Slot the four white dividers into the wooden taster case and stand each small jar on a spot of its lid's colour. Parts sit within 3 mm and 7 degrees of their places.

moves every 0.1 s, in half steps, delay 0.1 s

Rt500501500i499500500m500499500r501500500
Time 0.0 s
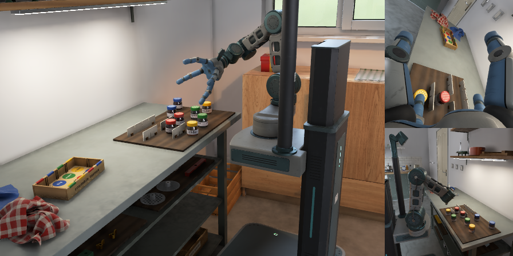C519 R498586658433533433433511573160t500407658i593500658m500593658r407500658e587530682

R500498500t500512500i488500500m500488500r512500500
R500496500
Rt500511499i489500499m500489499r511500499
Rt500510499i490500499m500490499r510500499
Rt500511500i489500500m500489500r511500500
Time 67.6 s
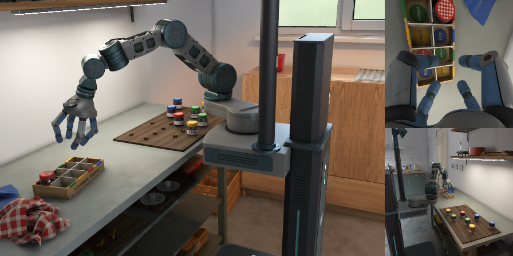C519 R395612570461592497454484587056t500462658i538500658m500538657r462500657e480530605

R552496601504500507500
R550498602505504503500
R549500600507506499500
R549500600510506497500
R549500600510506497500
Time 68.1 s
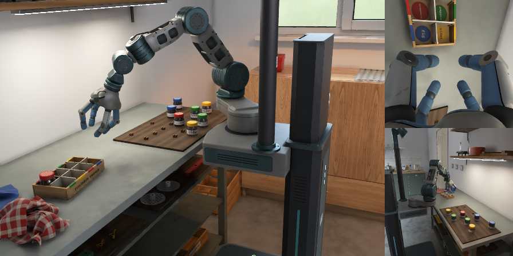C519 R408611597454589500457477587057t500462658i538500658m500538657r462500657e499522620

R549500600509506495500
R549498600509506495500e546492532
R549500600510506494500
R550500599510506494500
R548500599509506495500
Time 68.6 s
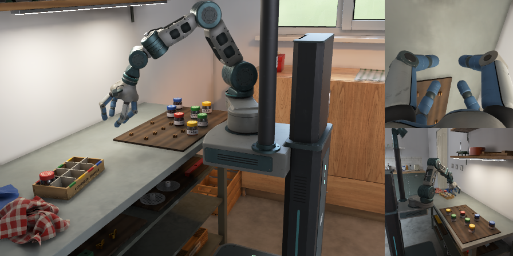C519 R421611625457590511460471587057t500462658i538500658m500538657r462500657e511518629

R549500600510506497500
R549498600510506497500
R549500600509506495500
R548500599509506495500
R549500600509506495500
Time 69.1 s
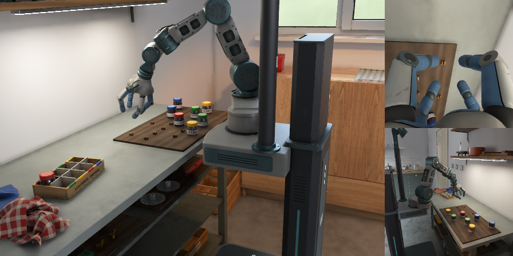C519 R434611652461590520463465586057t500462658i538500658m500538657r462500657e521515636

R548500599509506495500
R549504600506506492500
R549506600501504489500
R547508602497502487500e510516536
R547510602493500485500e501520544
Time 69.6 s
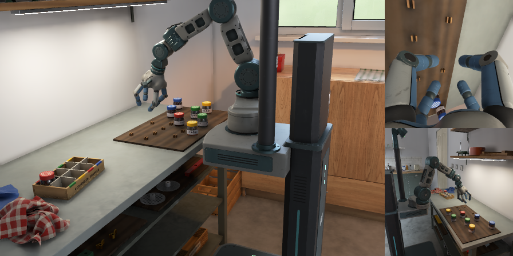C519 R447611679468591527465462586057t500462658i538500658m500538657r462500657e527515643

R549512600487498482500
R545518601482498479500
R545520601479498476500
R545520599476498475500
R541520594478500477500
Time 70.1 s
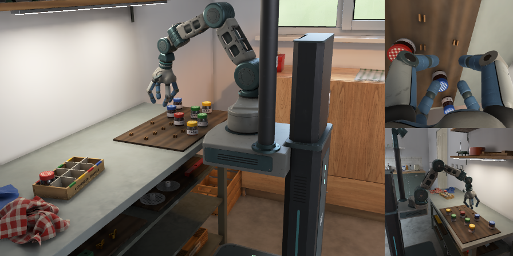C519 R460616706485598514458481589057t500462658i538500658m500538657r462500657e523521658

R532516575483502480500
R524512550488500486500
R512506524495500494500
hold
hold
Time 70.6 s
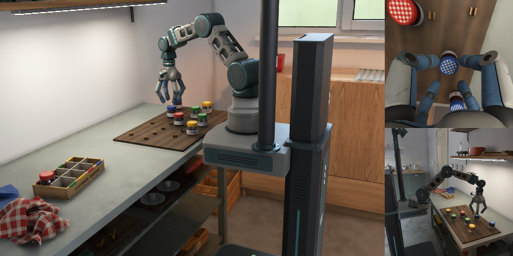C519 R468619723500600499456501590057t500462658i538500658m500538657r462500657e515531673

hold
hold
R501518502
R501538502502502499500t500506500i494500500m500495500r505500500
R501546502t500502500i497500500m500498500r502500500
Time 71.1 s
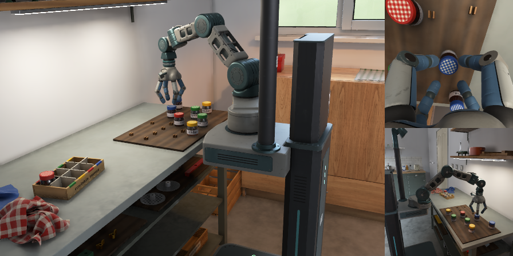C519 R468621723500600500456500590057t500462658i538500658m500538657r462500657e515531673

R500538500t500507498i490500497m500491498r509500498e498518507
R502522499t500506500i495500500m500496500r504500500
Rt500505500m500496500
Rt500503501i503500501m500498501r502500501
Rt500498500m500501501r503500501
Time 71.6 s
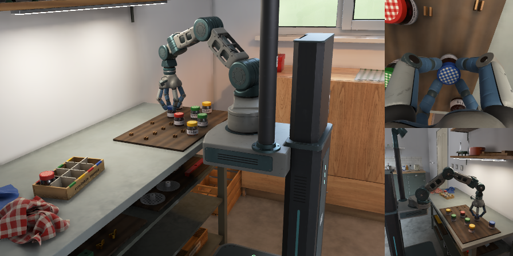C519 R469629723501600500457500590042t500470657i530500657m500531657r469500657e514535675

Rt500497500r504500500
Rt500504498i494500498m500495498r504500498
R497496500t500511497i484500495m500485495r512500495
R499478498t500517494i476500491m500478491r520500491
R496454495t500515494i477500490m500477490r521500490
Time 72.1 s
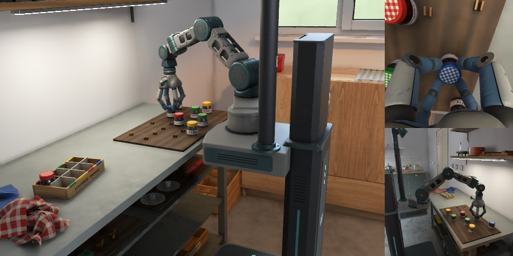C519 R469628723501600500457500590040t500471657i531500657m500530657r472500657e514534675

R490430479
R478418459
R464434431500498500500
R456460411
R451482403
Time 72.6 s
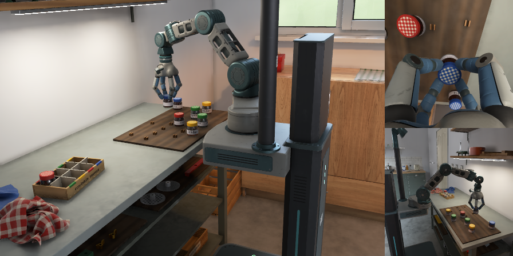C519 R464612714500600501457499590038t500472657i530500657m500529657r473500656e515526667

R450494401e486488459
R448500399497498500500
R450500401
R448500399
R450500398500498500500
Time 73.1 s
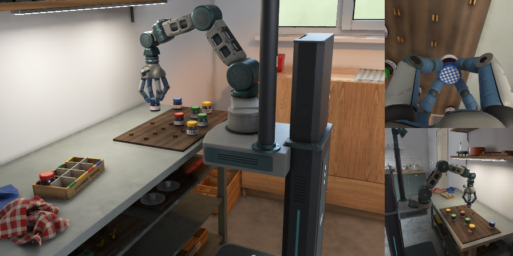C519 R451610688500600500456500590038t500472657i530500657m500529657r473500656e511522656

R451498400
R450498401
R448500399
R448500399e466508466
R450498401498498501500
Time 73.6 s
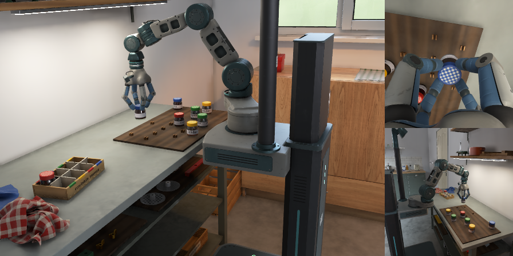C519 R438610660500600500455500589038t500472657i530500657m500529657r473500656e503520645

R450498401
R448500399500498500500
R448500399
R450500401i477501490m499478490r519501491
R450500401498498501500
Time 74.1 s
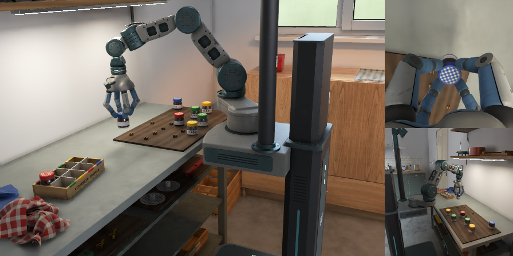C519 R424610633501600500454500589038t500472657i530500657m500529657r473500656e492522635

R448500399
R450500401e450524454
R450498401e450526451
R450498401e446524446
R448500399500498500500e446528443
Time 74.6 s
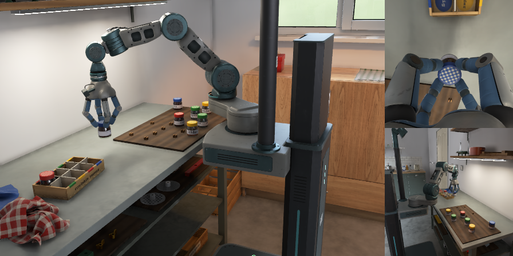C519 R411610606500600500453500588038t500472657i530500657m500529657r473500656e479528622

R450502398
R450500401500498503500
R450498401
R450498401
R448500399500498500500
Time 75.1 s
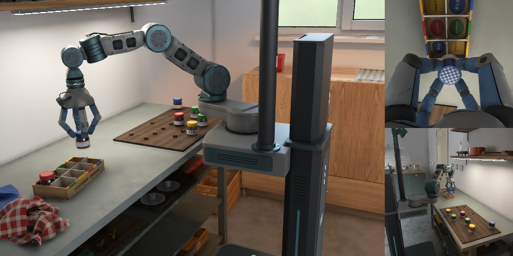C519 R397610579500600500452500588038t500472657i530500657m500529657r473500656e464535605

R450506401
R455510407i477501490m499478490r519501492
R465510428i477501490m499478490r519501492
R476508450i477501490m499478490r519501492
R488504476i477501489m499478490r519501491
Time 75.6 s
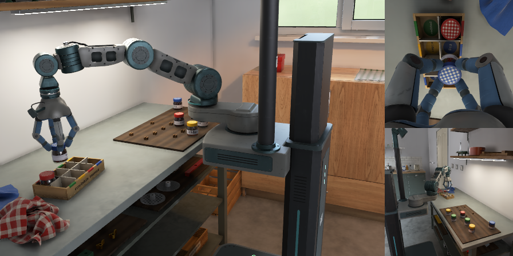C519 R385612555501600500451500587038t500472657i530500657m500529657r472500657e450546585

Ri477501489m499478490r519501491
Ri477501489m498478490r519501491
Ri477501490m498478490r519501492
R500502500i477501490m498478490r519501492
R502514499i477501489m498478490r519501491e500512503
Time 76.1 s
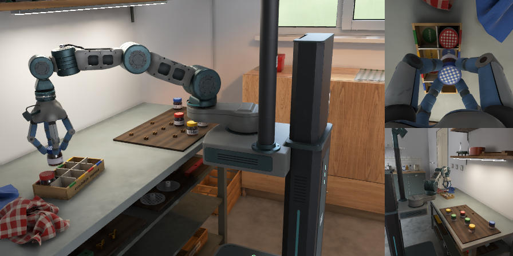C519 R384613552500600500451500587038t500472657i530500657m500529657r472500657e449548582

R503528500i477501489m498478490r519501491
R503538500i477501489m498478490r519501491
R503544500i477501490m498478490r519502492
R503548500i477502490m498478490r519502492
R501546502i477502489m498478490r519502491
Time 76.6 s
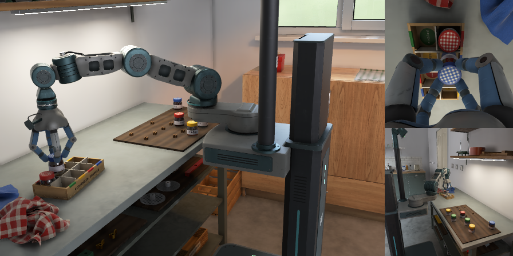C519 R384621551500600500451500587038t500472657i530500657m500529657r472500657e449551582

R498536501i477502489m498478490r519502491
R500526500t500511496i483501493m498483493r514501494
R500512500t500504499i494500498m499494498r505500498
Rt500499500i501500500m500501500r499500500
Rt500497500i503500500m500503500r497500500
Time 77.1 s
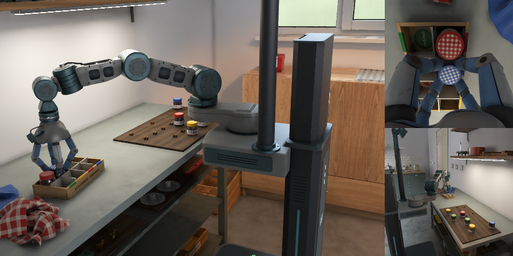C519 R384629551500600500451500587039t500472657i530500657m500530657r472500657e448554582

R500502500t500495500i505500500m500505500r495500500
Rt500494500i506500500m500506500r493500500
Rt500495500i504500500m500504500
Ri501500500
hold
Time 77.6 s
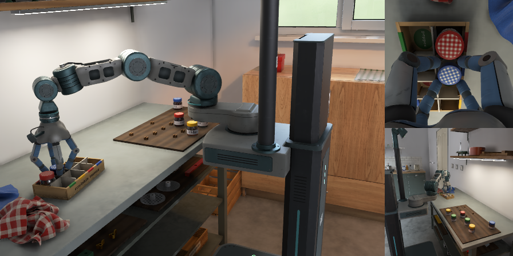C519 R384630552500600500451500587052t500465657i536500657m500536657r465500657e448554583

hold
R500476500
R504454505500500503500t500498500i502500500m500502500r498500500
R517434523499500508500
R532428544499500517500e564434553
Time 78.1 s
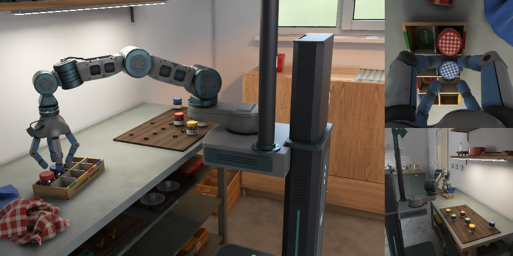C519 R385623552498600500451499587055t500463657i537500657m500537657r463500657e449551583

R548444569498500525500e593424578
R563470583499500533500e614428587
R568486589499498533500
R570488588500498531500
R568492589499498527500
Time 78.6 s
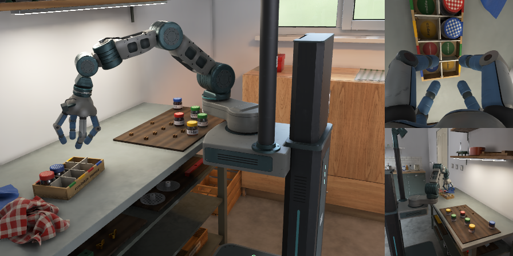C519 R398613572472596498453488587057t500462657i538500657m500538657r462500657e474533603

R568494589501498523500
R567496590503500516500
R565496589505502509500
R563498589507502502500
R564500590507504499500
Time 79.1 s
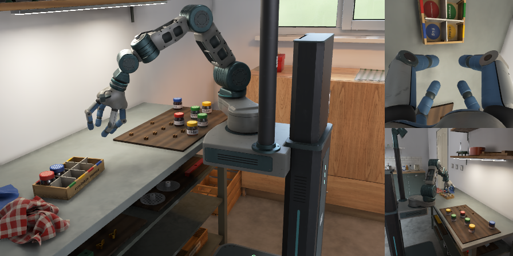C519 R415611596456590500455478587057t500462657i538500657m500538657r462500657e501521619

R563500589506506495500
R563500589508506494500
R561500590509504492500
R563500589508506491500
R563500589508506491500
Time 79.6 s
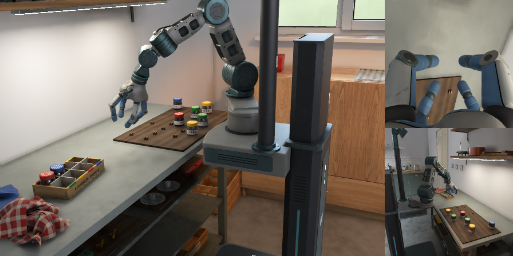C519 R432611621460591508458474587057t500462657i538500657m500538657r462500657e517515629

R562502591509506492500
R562500591509506492500
R563500589509506492500e549498514
R563500589509504492500
R563500589508504494500
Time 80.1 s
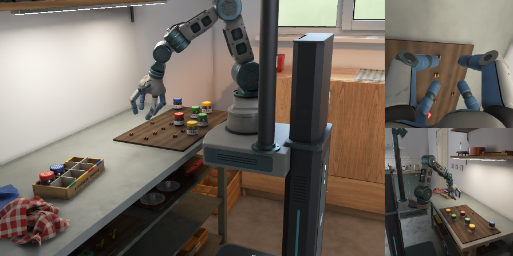C519 R449611645467593517460470587057t500462657i538500657m500538657r462500657e530512635

R560500588508506494500
R563500589508506491500
R563502589505504490500
R561504590503502492500
R561506590502502490500
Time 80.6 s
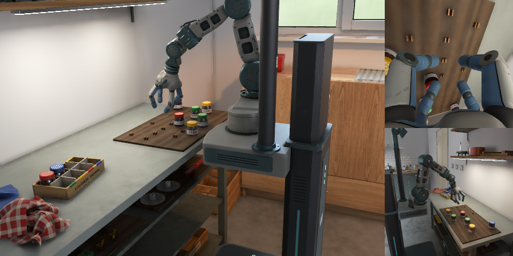C519 R465611670474594523461468586057t500462657i538500657m500538657r462500657e540511638

R563508589498502489500
R561510590493502485500
R560514591488500486500
R560518591484498485500
R561520590483498483500e484526561
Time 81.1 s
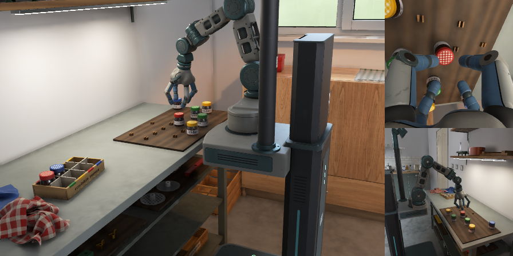C519 R482614694485597518458478588057t500462657i538500657m500538657r462500657e542513645

R560520588480500483500e483532570
R556520584481500484500e482534571
R543516566484500487500
R529510543489502491500
R514504520
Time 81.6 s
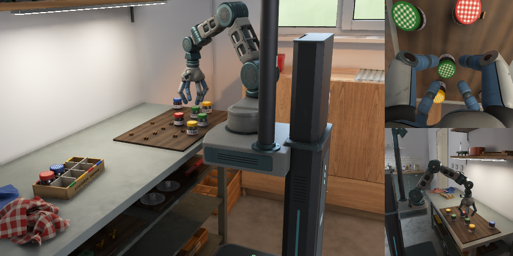C519 R496619714499600501456499590057t500462657i538500657m500538657r462500657e537520663

hold
R500500500
hold
R500504500
R500518500
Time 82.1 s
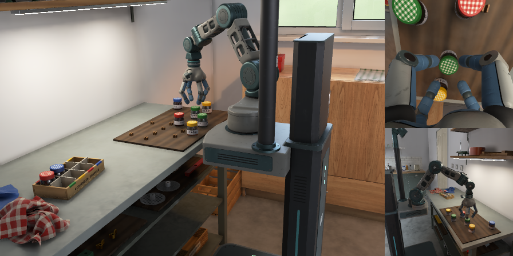C519 R497620716500600500456500590057t500462657i538500657m500538657r462500657e537522665

R500536503t500505500i494500500m500494500r505500500
R500542503t500511500i489500500m500488500r511500500
R500538500
R502520499t500502500i496500499m500496499r503500500
R500506500t500504498i491500496m500491496r508500497
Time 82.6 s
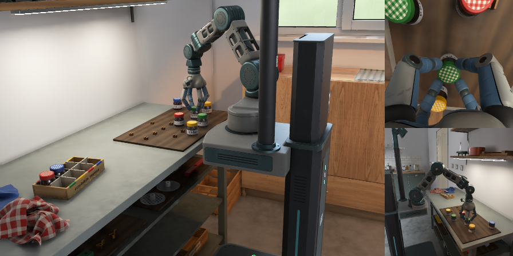C519 R497628716500600500456500590040t500470658i530500658m500530658r470500657e535524668

R500504500t500510495i483500492m500483492r516500493
Rt500513494i480500491m500479491r520500491
hold
Rm500481491
R500496500
R499478498
R496456495
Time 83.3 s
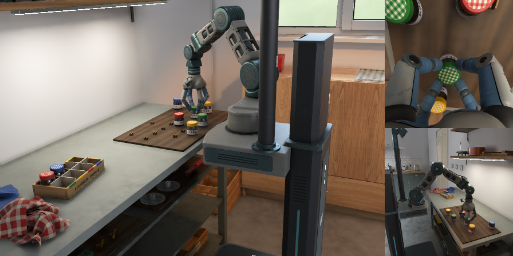C519 R497628716500600500456500590038t500471656i528500656m500528656r471500656e534524668

R487432482502498499500
R473418465
R455432441499500498500
R442458423
R436482416e487490464
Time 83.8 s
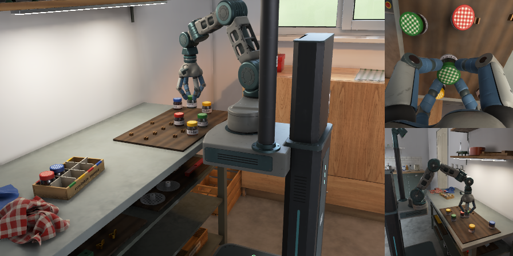C519 R492612709500600501456500590038t500471656i528500656m500528656r471500656e536518659

R435494411500498500500
R437500411
R435500411
R433500412
R435500411498498501500
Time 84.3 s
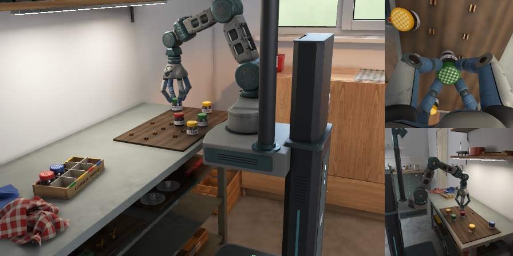C519 R475610685501600501455499589038t500471656i528500656m500528656r471500656e531515650

R435500411
R435498411
R435498411499498498500
R433500412
R433500412e455512478
